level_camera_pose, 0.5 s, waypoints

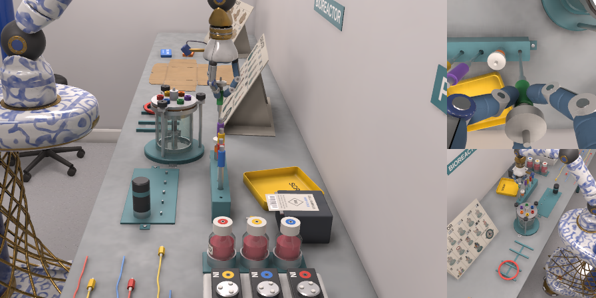R 3 426 1321, 1 100 2, 47 -2 88, 12, tips 0 -11 146, 13 7 146, -13 8 146. Base. Camera 668, 1 41 91, 100 -3 0
R501606580501600502547498588012t500500500i500500500m500500500 B500500500

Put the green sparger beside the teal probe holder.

R501607580501600501547498588000t500515492i482488489m519490489
